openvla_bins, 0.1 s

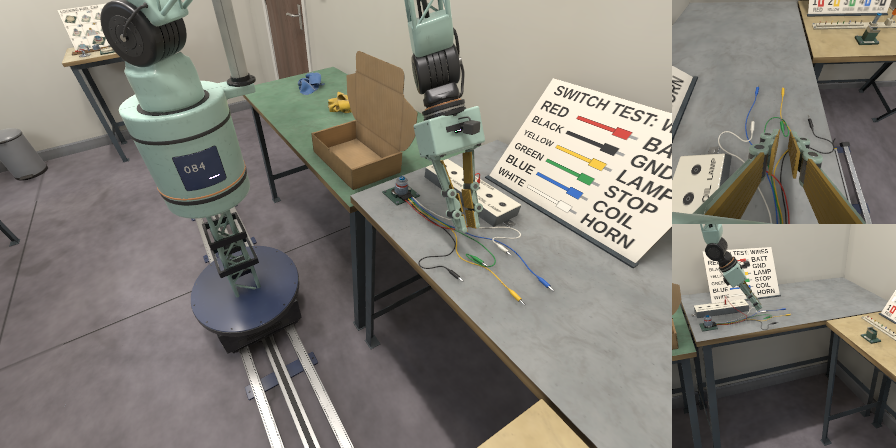R 301 -10 772, 27 94 19, -94 30 -15, 19. Base. Camera 613, -6 -74 -67

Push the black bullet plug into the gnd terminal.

124 134 126 117 129 124 28 128 128 128
